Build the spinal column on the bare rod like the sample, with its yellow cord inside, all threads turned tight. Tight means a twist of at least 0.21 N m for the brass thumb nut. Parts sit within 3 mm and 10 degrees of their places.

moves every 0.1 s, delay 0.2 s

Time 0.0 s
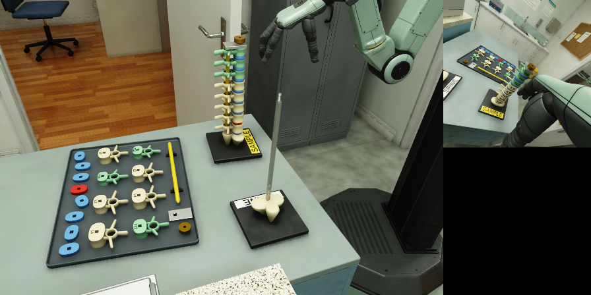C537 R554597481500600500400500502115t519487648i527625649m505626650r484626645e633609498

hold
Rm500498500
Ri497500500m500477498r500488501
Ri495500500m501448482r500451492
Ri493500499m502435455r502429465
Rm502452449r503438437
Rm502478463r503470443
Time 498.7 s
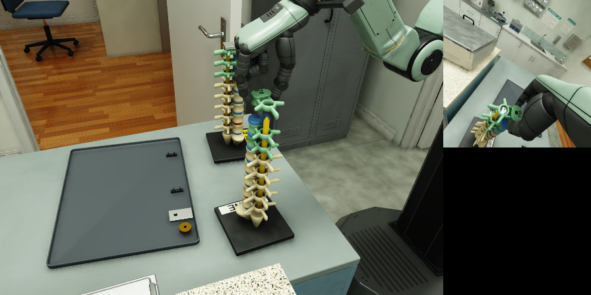C537 R525580397501600495401501486018t519530648i520582650m508553576r487551567e614577438

R500512500
R501509500
hold
R500501500
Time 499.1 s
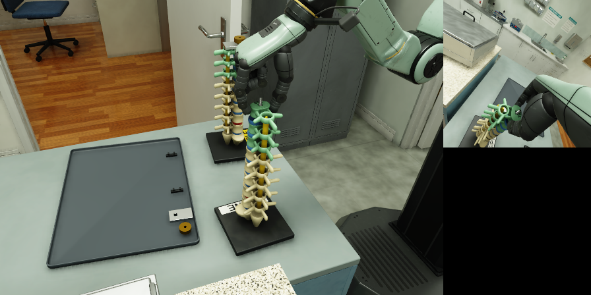C537 R525587397501600495401501486018t519530648i520582650m508553576r487551567e617580439

hold
hold
Rt502516497m500501499r500501500
Rt501510499i501492499m500501500
Rt500493502i499510502m500500503r500500502
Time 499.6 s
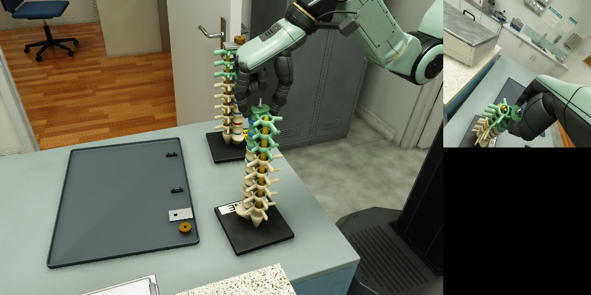C537 R525588397501600495401500486018t519530648i520582650m508553576r487551567e617580439

Rt500475502i499531501m500499507r500498506
Rt499466500i498538498m500497510r500497509
Rt500465497i501529497m500499509r500500508
Ri501516497m499500507r500499507
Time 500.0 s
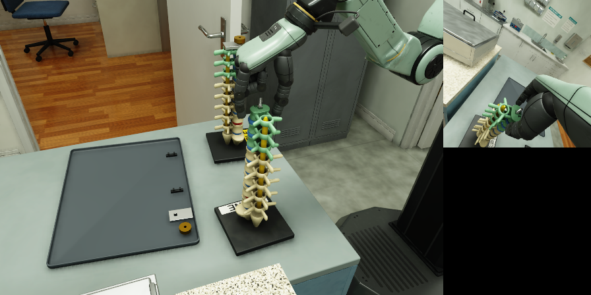C537 R525588397501600495401500486042t519516651i519602653m508553581r487550571e617580439

Rt501488498
hold
hold
R499490504t500505501i500498501
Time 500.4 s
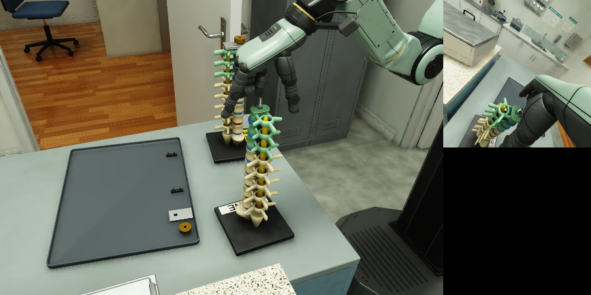C537 R525588397501600495401500486082t520487648i519624649m507552589r487549579e617580439

R499480508t500509501i500495501
R498474514t500511501i500492501
R498472519t500511500i500490500
R498476517t499511500i500490500
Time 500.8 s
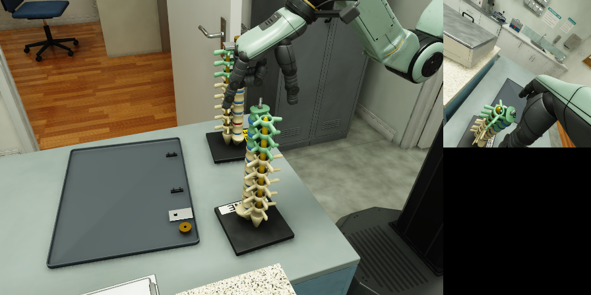C537 R524581401501600495401500486071t520496649i520618650m507552589r487549580e614578439

R498484512t499511500i500490500
R499492506t500510498i500490500
R500498501t501510492i500489494
Rt502511484i501489488
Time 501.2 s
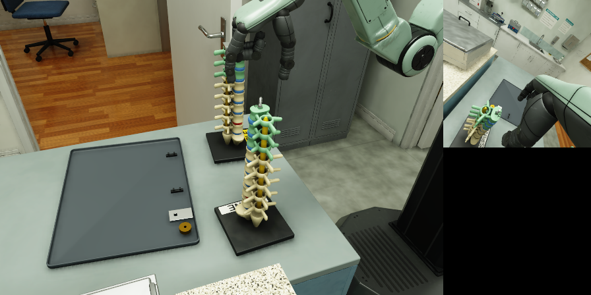C537 R524573406501600495401500486051t519509649i520605650m507552589r487549580e610575441

Rt502510482i502490483
Rt501506488i502491486
Rt501504494i501497492
Rt501504498i501496497 B506500500
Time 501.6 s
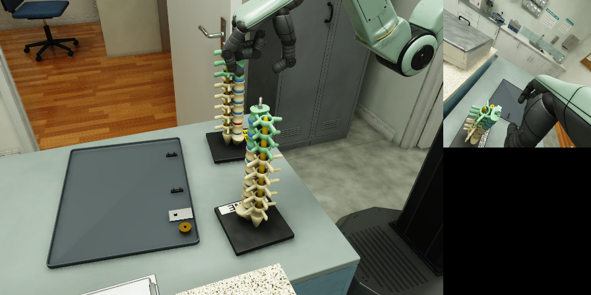C537 R524573406501600495401500486031t522521632i521592635m507552589r487549580e610575441

Rt500503499i500499500 B517500500
R498501499t499498500i500499500 B529500500
Rt500501500i500499500 B540500500
Ri500497499 B548500500
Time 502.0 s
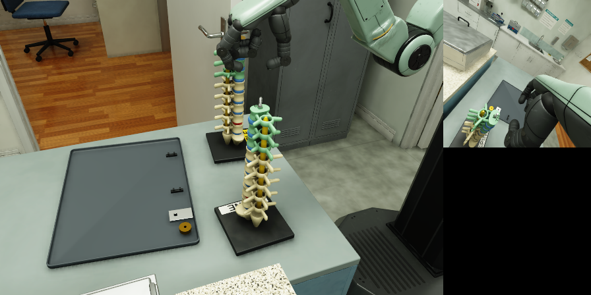C537 R520572405500600495401500486025t522525629i522588630m507552589r487549580e607575440

Rt500499500i500499500 B552500500
Rt500500499 B552500500
Rt500501500 B549500501
B543500501
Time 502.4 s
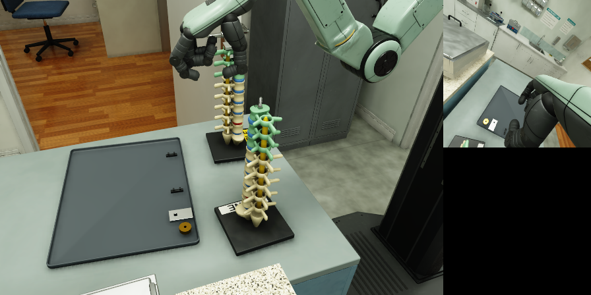C537 R498573398501600495401500486025t522525629i522586630m507552589r487549580e588575433

B535500500
B524500500
B512500500
hold
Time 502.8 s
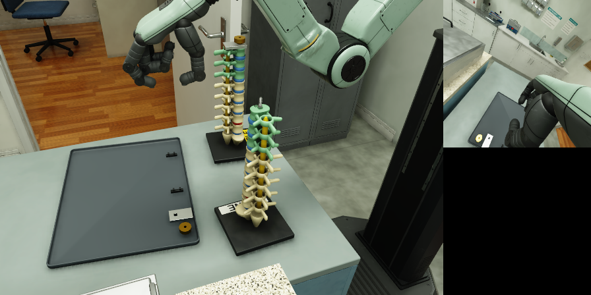C537 R481573391501600495401501486024t522526629i522586630m507552589r487549580e569575427

hold
hold
hold
hold
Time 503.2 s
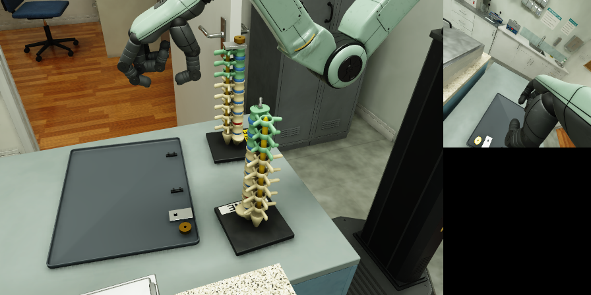C537 R481572391501600495401500486024t522526629i522586630m507552589r487549580e566575426

hold
hold
R501502501500496500500
R499506502499492500500
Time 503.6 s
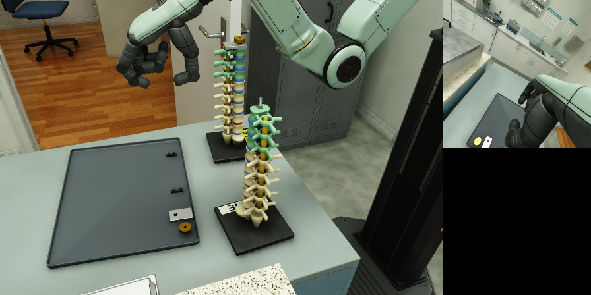C537 R480573391501600495401500486024t522526629i522586630m507552589r487549580e566575426

R497511503499488500500
R496513503499484500500
R496514504498482500500
R497515504498482501500
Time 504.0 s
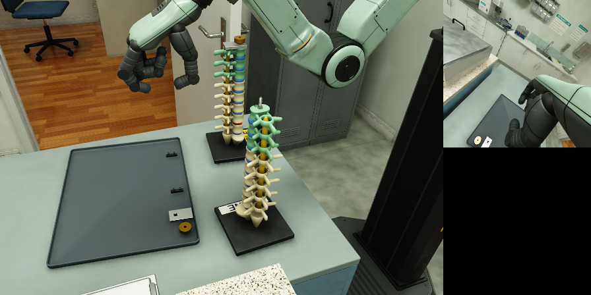C537 R479576392502600495404500472024t522526629i522586630m507552589r487549580e567576429

R497516505499483500500
R496516505499483500500
R495517504498482500500
R496517504498482500500
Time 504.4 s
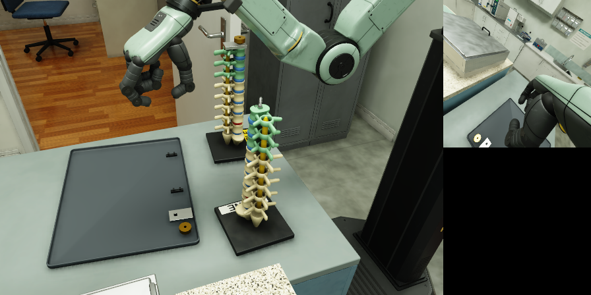C537 R478583394504600494416500446024t522526629i522586630m507552589r487549580e566577434

R496516504498483500500
R496515504499483499500
R496515504499482499500
R496516504498482500500
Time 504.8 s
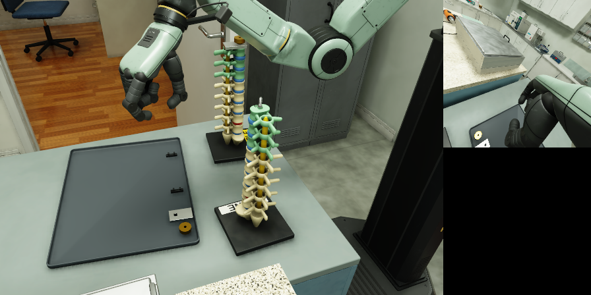C537 R476592396506600493436499423024t522526629i522586630m507552589r487549580e562575439

R496516504499483500500
R497515504499483499500
R497515504499483499500
R496515504499483499500
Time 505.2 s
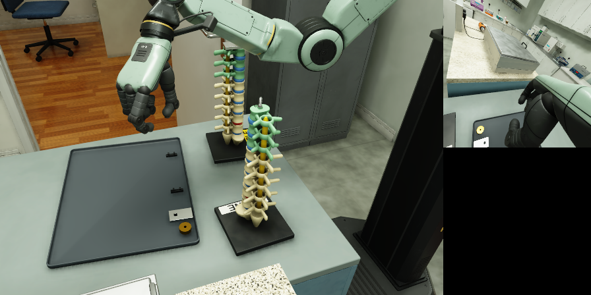C537 R474598397509599493457498410024t522526629i522586630m507552589r487549580e559572441

R495515503499482499500
R496514503500482499500
R497513503500483500500
R497512503499485500500
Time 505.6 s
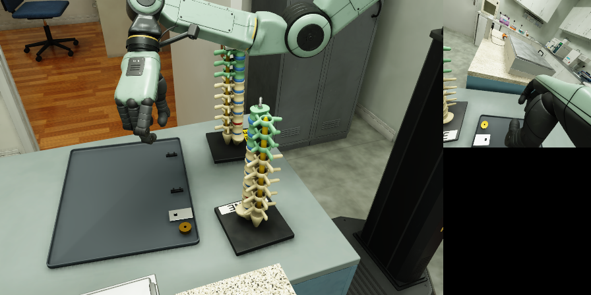C537 R473605399512599495483497401024t522526629i522586630m507552589r487549580e551565442

R498509502500489499500
R498506502500492500500
R499503501
R500501500500499500500
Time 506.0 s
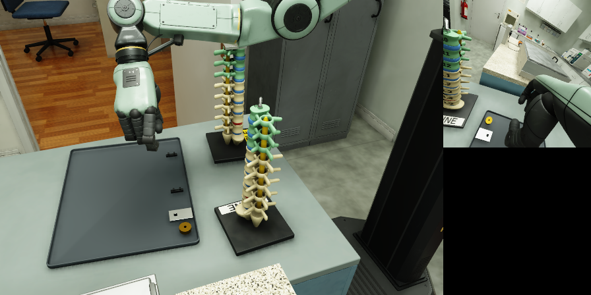C537 R471610400514599497506496400024t522526629i522586630m507552589r487549580e542553441

hold
hold
hold
R500503500
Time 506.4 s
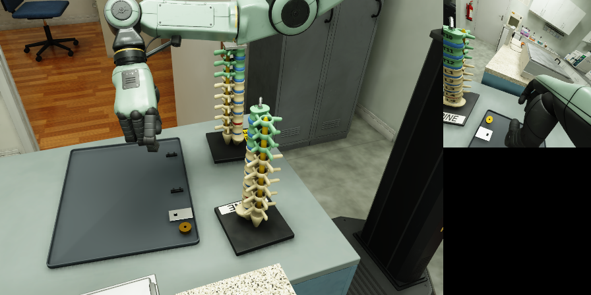C537 R471610400514599497507496400024t522526629i522586630m507552589r487549580e542552441

R500508500e501509500
R500513500e501517500
R500518500e501521500
R500522500e500521500
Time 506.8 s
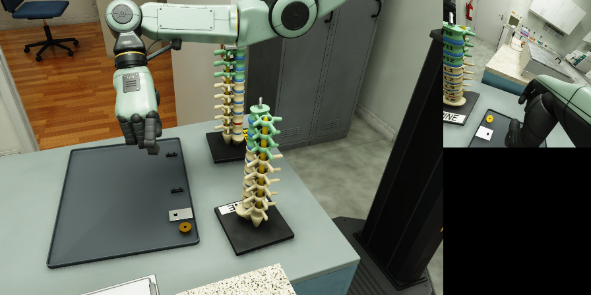C537 R472614400514599497506496400024t522526629i522586630m507552589r487549580e542556441

R500526500e500521500
R500526500e500521500
R500522500e500521500
R500520500e500521500
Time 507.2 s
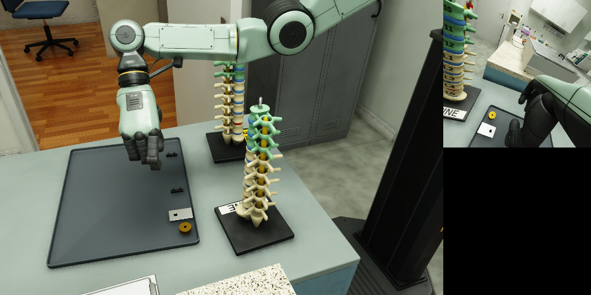C537 R472624400514599497506496400024t522526629i522586630m507552589r487549580e542563441

R500520500e500521500
R500521500e500521500
R500521500e500521500
R500520500e500521500
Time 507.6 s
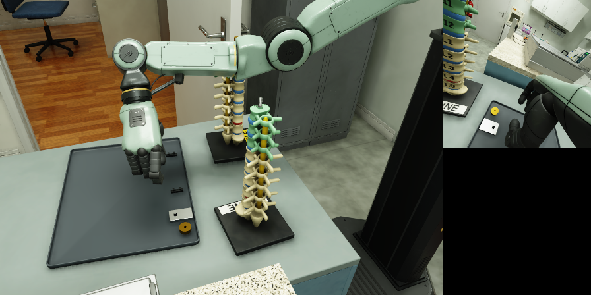C537 R472635400514599497506496400024t522526629i522586630m507552589r487549580e542575441

R500520500e500521500
R500520500e500521500
R500521500e500521500
R500521500e500521500
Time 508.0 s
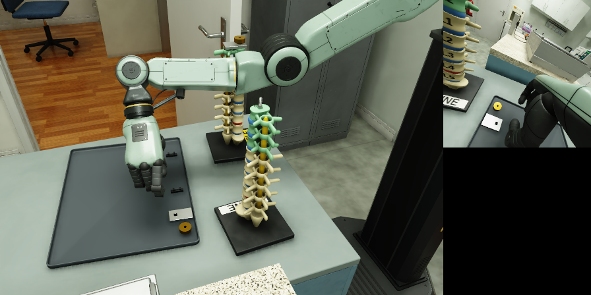C537 R472643400514599497506496400024t522526629i522586630m507552589r487549580e542582441

R500520500e500521500
R500520500e500521500
R500520500e500521500
R500517500e501521500
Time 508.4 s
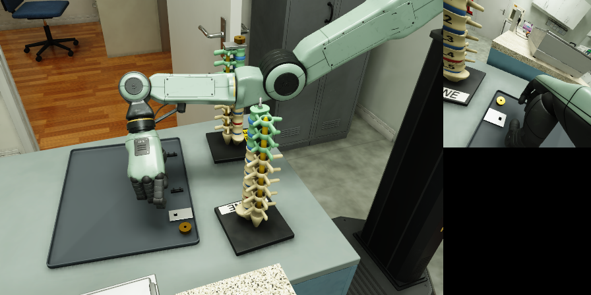C537 R471652400514599497506496400024t522526629i522586630m507552589r487549580e542591441

R500512500e501520500
R500507500e500512500
hold
hold
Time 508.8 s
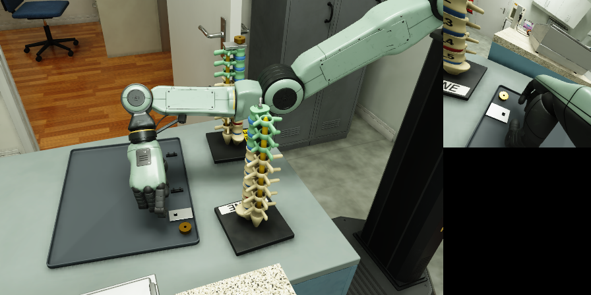C537 R471659400514599497506496400024t522526629i522586630m507552589r487549580e542602441

hold
hold
R508507500
R515514500
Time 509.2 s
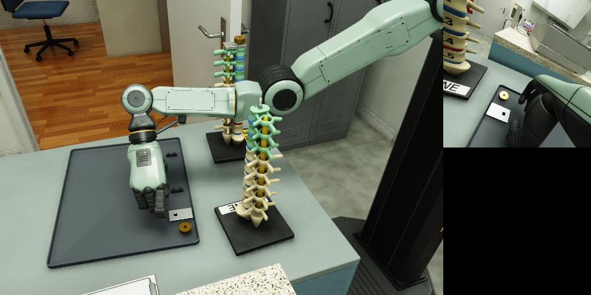C537 R471659400514599497506496400024t522526629i522586630m507552589r487549580e542601441

R513519500
R507520500
R503518500
R501512500
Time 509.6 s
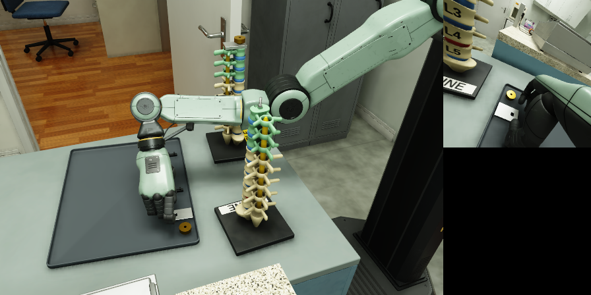C537 R476665400514599497506496400024t522526629i522586630m507552589r487549580e546608441

R500505500
hold
R500500500
hold
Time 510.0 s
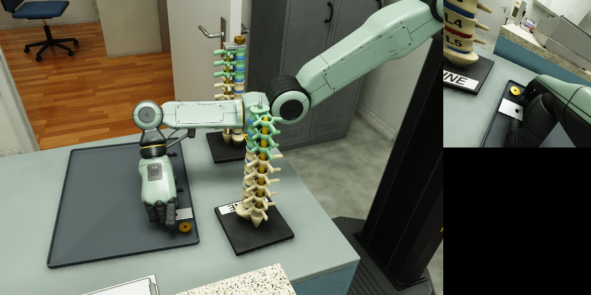C537 R477670400514599497506496400024t522526629i522586630m507552589r487549580e546608441

Rt500502500i500498500
Rt500505500i501495500
hold
Ri501495500
Rt500502500i500495500
Ri500495500
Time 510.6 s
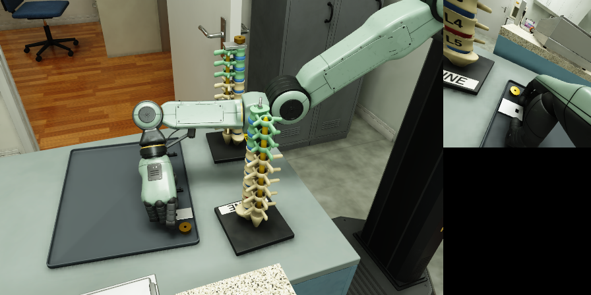C537 R477670400514599497506496400018t522530629i523583630m507552589r487549580e546608441

Rt501504498i501493497m501500499r500500499
Rt501513494i502487493m501500496r500500496
Rt502520491i504481489
R500496500i504482490m500500496r500500496
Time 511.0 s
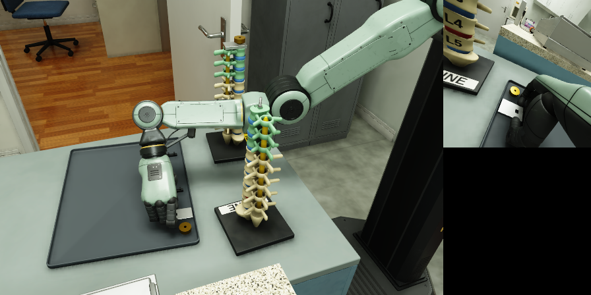C537 R477669400514599497506496400016t522531629i523579631m508552589r487549579e546608441

R500491500t501522491i504479490m500500496r500500497
R500487500m500500496r500500497
R500486500i503478489m500500496r500500497
R500486500m500500496r500501497
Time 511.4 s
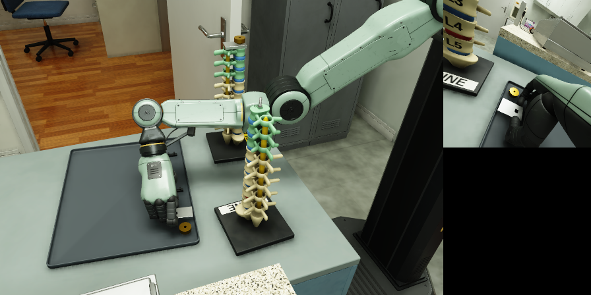C537 R477667400514599497506496400015t523532629i524579631m508552583r487549574e547608441

R500488500
R500493500m500500497r500501497
hold
Rm500501497r500501497
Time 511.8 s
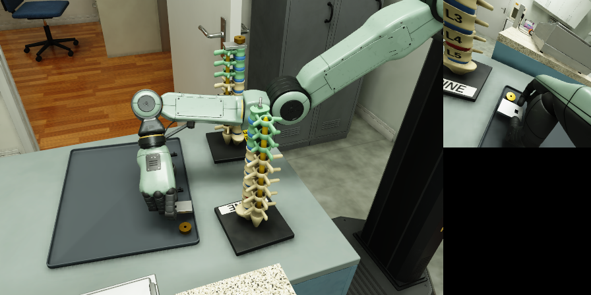C537 R476661400514599497506496400015t523532629i523579631m508553579r487550571e547608441

hold
hold
R500497500e500497500
R500492500e500493500
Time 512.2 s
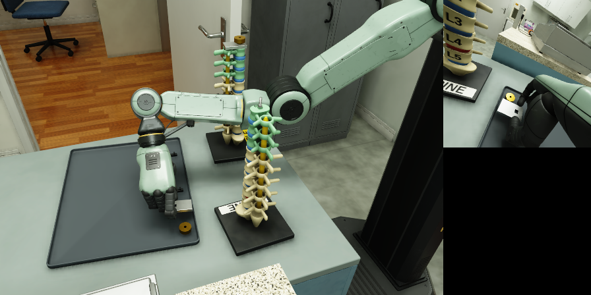C537 R476661400514599497506496400015t523532629i523579631m508553576r487551568e547608441

R500487500e500488500
R501483500e500484500
R501479500e500481500
R500476500e500480500
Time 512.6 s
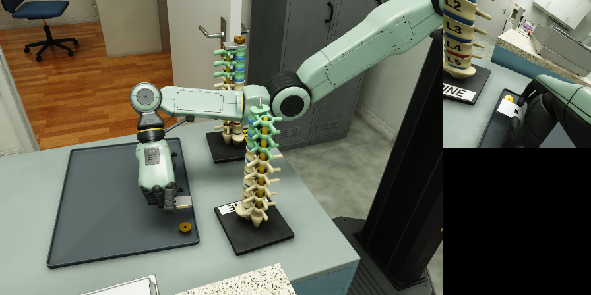C537 R476657400514599497506496400015t523532629i523579631m508554576r487551567e547605441

R500478500e500480500
R500479500e500480500
R500481500e500480500
R500481500e500480500
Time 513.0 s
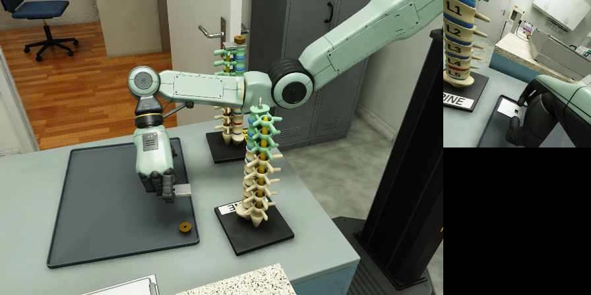C537 R476646400514599497506496400015t523532629i523579631m508554576r487551567e547594441

R500480501e500480500
R500481500e500480500
R500481500e500480500
R500479500e500480500
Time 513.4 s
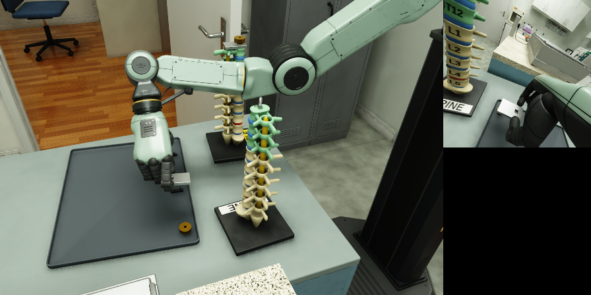C537 R476638400514599497506496400015t523532629i523579631m508554576r487551567e547588441

R500480500e500481500
R501482500e500482500
R501481500e500481500
R500480500e500480500
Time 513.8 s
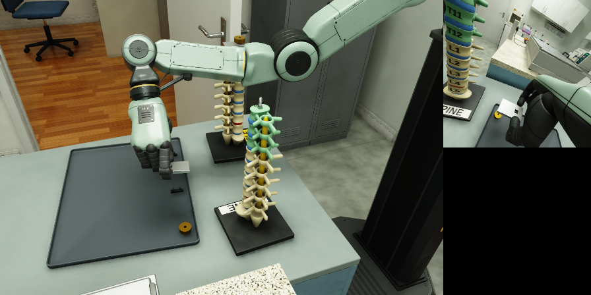C537 R477628400514599497506496400015t523532629i523579631m508554576r487551567e547577441

R500480500e500480500
R500481500e500480500
R500480500e500480500
R500481500e500480500
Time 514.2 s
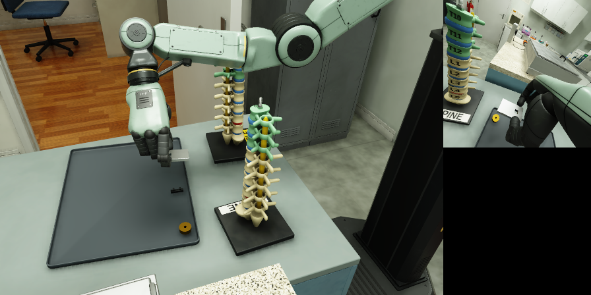C537 R477620400514599497506496400015t523532629i523579631m508554576r487551567e547570441

R500481500e500480500
R500480500e500480500
R500482500e500480500
R500486500e500480500
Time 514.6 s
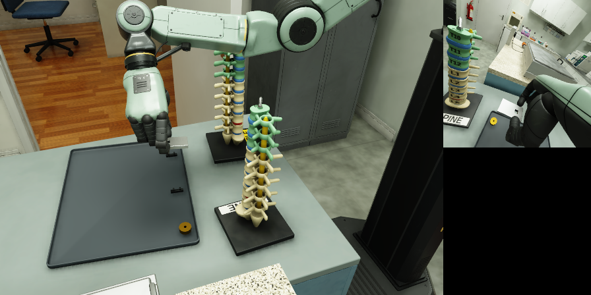C537 R476612400514599497506496400015t523532629i523579631m508554576r487551567e547561441

R500491500e500486500
R500496500
hold
hold
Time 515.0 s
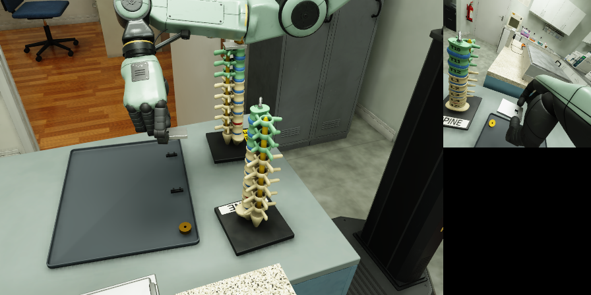C537 R476606400514599497506496400015t523532629i523579631m508554576r487551567e547553441

hold
hold
R504496500500505500500t500522489r500501500
R509493501500509499500
R513491501500512499500
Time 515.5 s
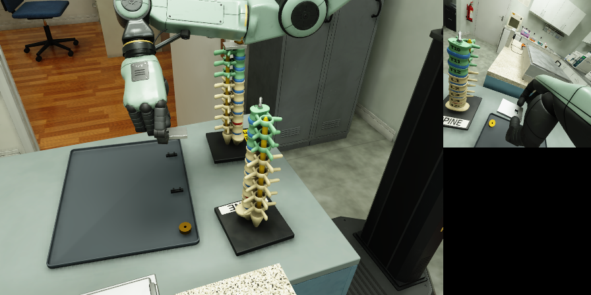C537 R476606400514599497506496400015t523532629i523579631m508554576r487551567e547553441

R516488500500515499500
R519486500500517498500
R520485500500517498500
R520484500500517499500
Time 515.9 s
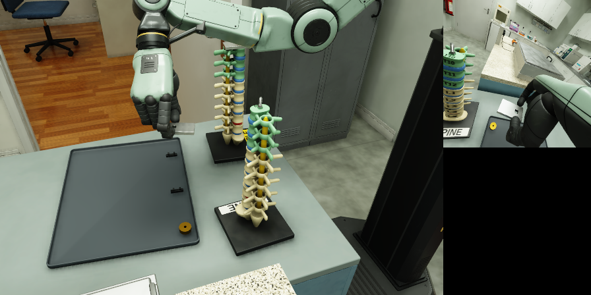C537 R482602401514599495488496401015t522532629i523579631m508554576r487552567e556564443

R520483500499518499500
R520482500499518498500
R520482500499518498500
R520482500499518498500
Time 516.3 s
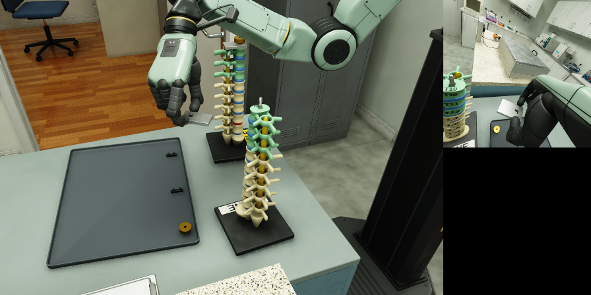C537 R491595400513599490461496408015t522532629i523579631m508554576r487552567e569574444

R520483500499518498500
R519484500499518498500
R520485501499518498500
R521486501499518498500
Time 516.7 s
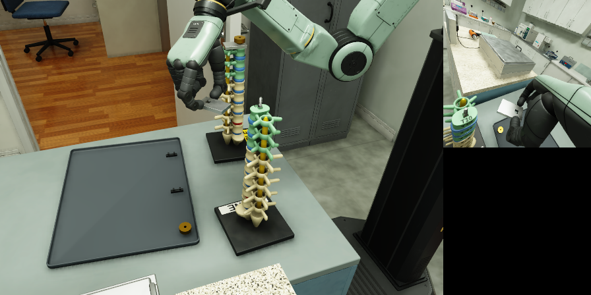C537 R501586400512598484433496425015t522532629i523579631m508554576r487552567e581582444

R521487502499518499500
R521489503499518499500
R522492503499517499500
R519495503500513499500
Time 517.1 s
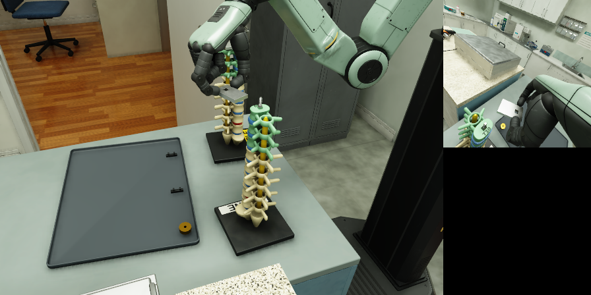C537 R509580401508598480417496445015t522532629i523579631m508554576r487552567e589585444

R513497503500509499500
R507498502500505499500
hold
hold
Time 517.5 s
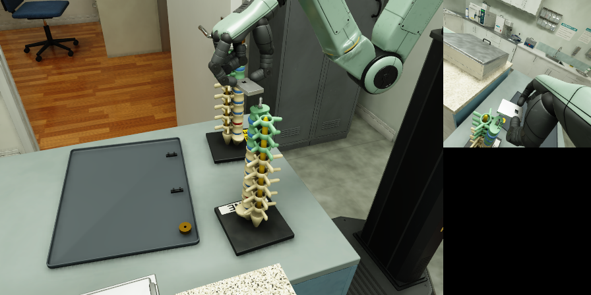C537 R517578402504597477407496464015t522532629i523579631m508554576r487552567e597588443

hold
R508503494501502500500
R516505489503505500500
R517505489503505501500
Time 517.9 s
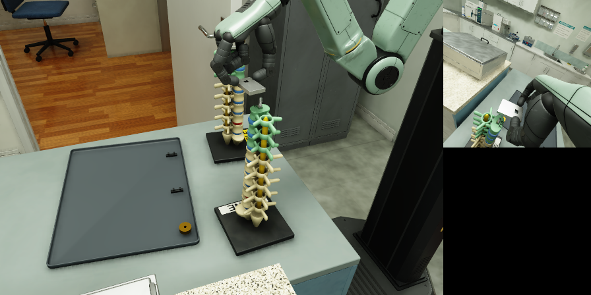C537 R517578402505597477406496465015t522532629i523579631m508554576r487552567e597588443

R514505491502504501500
R508505495501502500500
R502506499
R499506500
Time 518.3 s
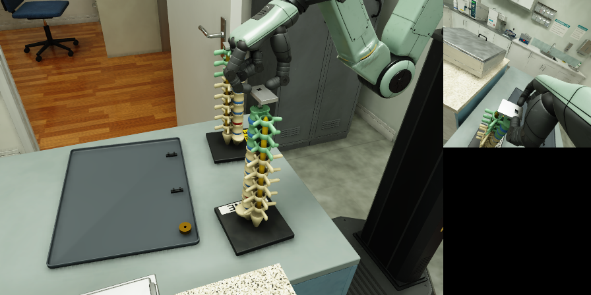C537 R524580398502598481404497472015t522532629i523579631m508554576r487552567e605590442

R499506500
hold
hold
hold
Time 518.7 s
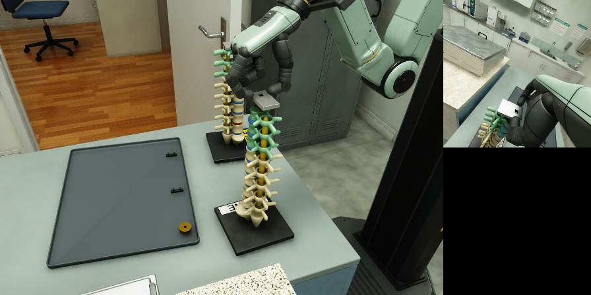C537 R524583398503598481404497472015t522532629i523579631m508554576r487552567e606590442

hold
R500505500
R501509500
R501509500500501500500
